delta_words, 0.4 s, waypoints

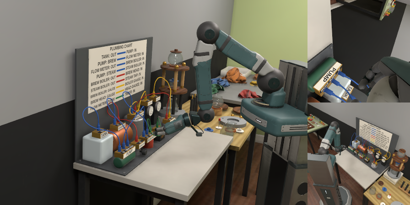R 53 591 1601, -69 40 60, -63 7 -77, 13, tips 17 27 106, 17 67 108, 6 43 74. Base. Camera 777, 2 27 96, 100 -6 0

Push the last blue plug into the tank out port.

R right 24 down 15 near 4 tipaway 0 open 1t500500500i500500500m500500500 B500500500
